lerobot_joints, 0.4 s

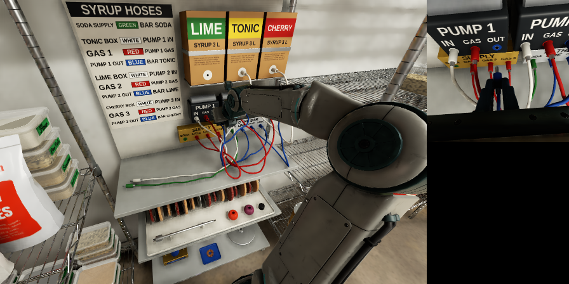R joints -82 -21 -89 107 -27 30 6, 585 -167 193, 71 -5 -70, -6 -100 0, 13. Torso joints 301. Base. Head -23 34. Camera 5 115 531, 76 -33 -56, -39 -92 0
{"j1.pos": -82.3, "j2.pos": -21.2, "j3.pos": -88.7, "j4.pos": 106.5, "j5.pos": -26.8, "j6.pos": 29.8, "j7.pos": 6.2, "grip.pos": 12, "t1.pos": 301.0, "forward.pos": 0.0, "left.pos": 0.0, "turn_left.pos": 0.0, "pan.pos": -23.2, "tilt.pos": 34.0}

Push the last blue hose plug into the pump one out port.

{"j1.pos": -86.4, "j2.pos": -21.7, "j3.pos": -92.2, "j4.pos": 104.7, "j5.pos": -27.4, "j6.pos": 30.3, "j7.pos": 6.4, "grip.pos": 0, "t1.pos": 301.0, "forward.pos": -0.2, "left.pos": 0.0, "turn_left.pos": 0.0, "pan.pos": -23.2, "tilt.pos": 34.1}
